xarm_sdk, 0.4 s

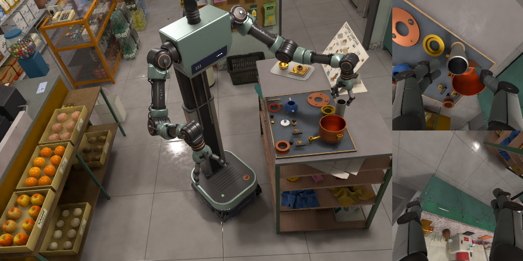R 521 -350 1142, 29 0 -96, 0 100 0, 126, tips 0 -75 146, 12 74 147, -12 74 147. L 585 482 1068, 0 0 -100, 99 -14 0, 65, tips 0 42 146, 12 -41 147, -12 -40 147. Base. Camera 1287 -719 2268, -64 30 -70, 58 79 -19
right.set_servo_cartesian([521.3, -350.2, 1142.5, 179.9, 17.0, 180.0])
right.set_gripper_position(850)
right.move_thumb(0.0, -74.9, 145.6)
right.move_index(11.5, 73.7, 146.7)
right.move_middle(-11.5, 73.7, 146.7)
left.set_servo_cartesian([584.8, 482.3, 1068.0, -179.9, -0.1, 82.1])
left.set_gripper_position(439)
left.move_thumb(0.0, 41.6, 145.8)
left.move_index(11.5, -40.8, 146.7)
left.move_middle(-11.5, -40.4, 146.8)
base.move(0.0, 0.0, 0.0)

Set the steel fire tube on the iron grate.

right.set_servo_cartesian([521.3, -350.1, 1142.4, 180.0, 17.0, 180.0])
right.move_index(11.5, 73.6, 146.8)
right.move_middle(-11.5, 73.6, 146.8)
left.set_servo_cartesian([585.0, 482.4, 1034.4, -179.9, 0.1, 82.1])
left.set_gripper_position(443)
left.move_thumb(0.0, 41.9, 145.8)
left.move_index(11.5, -41.4, 146.5)
left.move_middle(-11.5, -40.7, 146.8)
base.move(-0.1, 0.1, 0.0)
